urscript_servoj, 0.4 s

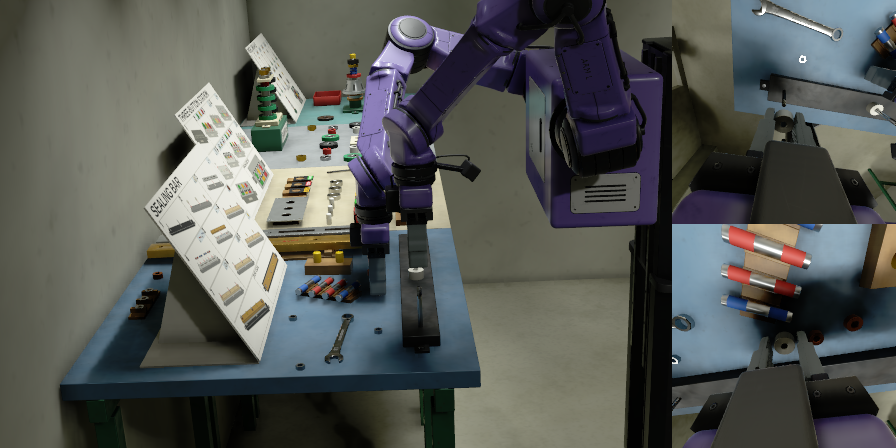R joints 111 5 54 99 -54 -64 98, 418 26 18, 0 0 -100, 2 -100 0, 36. L joints 169 32 13 139 -33 -55 61, 344 223 143, 0 -1 -100, 2 -100 1, 27. Torso joints 708. Base. Camera 346 1603 655, 9 -95 -31, -100 -7 -6
servoj([1.9361, 0.0816, 0.9443, 1.7271, -0.9338, -1.1247, 1.7060]) # right
rq_move(156) # right
servoj([2.9504, 0.5600, 0.2272, 2.4289, -0.5781, -0.9659, 1.0621]) # left
rq_move(182) # left
set_torso([0.708])
set_base([0.000, 0.000, 0.0000])

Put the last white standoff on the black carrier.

servoj([1.9315, 0.0762, 0.9370, 1.7223, -0.9383, -1.1151, 1.7110]) # right
rq_move(196) # left
set_base([0.000, 0.000, 0.0005])
